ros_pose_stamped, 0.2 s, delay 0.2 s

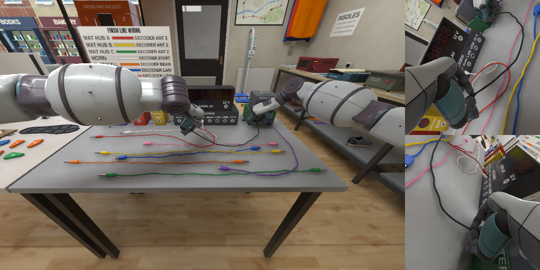R 956 -310 24, 30 -1 -95, 14 99 3, 0, tips 26 47 132, 28 67 135, 9 55 84. L 790 59 82, 27 27 -92, -83 55 -9, 0, tips 24 -43 133, 27 -72 136, 9 -55 80. Base. Head 0 33. Camera 266 0 397, 84 0 -54, 0 -100 0
right_pose: {position: {x: 0.9560, y: -0.3103, z: 0.0238}, orientation: {x: 0.072, y: 0.986, z: 0.006, w: 0.151}}
right_gripper: {position: 0.0000}
right_thumb: {thumb_x: 0.0256, thumb_y: 0.0475, thumb_z: 0.1321}
right_index: {index_x: 0.0280, index_y: 0.0669, index_z: 0.1351}
right_middle: {middle_x: 0.0090, middle_y: 0.0549, middle_z: 0.0842}
left_pose: {position: {x: 0.7899, y: 0.0589, z: 0.0815}, orientation: {x: -0.474, y: 0.859, z: 0.051, w: 0.188}}
left_gripper: {position: 0.0000}
left_thumb: {thumb_x: 0.0238, thumb_y: -0.0434, thumb_z: 0.1328}
left_index: {index_x: 0.0271, index_y: -0.0718, index_z: 0.1358}
left_middle: {middle_x: 0.0089, middle_y: -0.0553, middle_z: 0.0795}
base: {forward: 0.0000, left: 0.0000, turn_left: 0.000}
head: {pan: 0.000, tilt: 0.577}

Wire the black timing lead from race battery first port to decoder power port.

right_pose: {position: {x: 0.9653, y: -0.3112, z: 0.0251}, orientation: {x: 0.074, y: 0.985, z: 0.006, w: 0.154}}
right_thumb: {thumb_x: 0.0267, thumb_y: 0.0641, thumb_z: 0.1239}
right_index: {index_x: 0.0310, index_y: 0.0514, index_z: 0.1250}
right_middle: {middle_x: 0.0090, middle_y: 0.0549, middle_z: 0.0795}
left_pose: {position: {x: 0.7912, y: 0.0588, z: 0.0803}, orientation: {x: -0.474, y: 0.859, z: 0.051, w: 0.187}}
left_thumb: {thumb_x: 0.0248, thumb_y: -0.0472, thumb_z: 0.1319}
left_index: {index_x: 0.0272, index_y: -0.0687, index_z: 0.1345}
left_middle: {middle_x: 0.0089, middle_y: -0.0551, middle_z: 0.0795}
base: {forward: -0.0001, left: 0.0000, turn_left: 0.000}
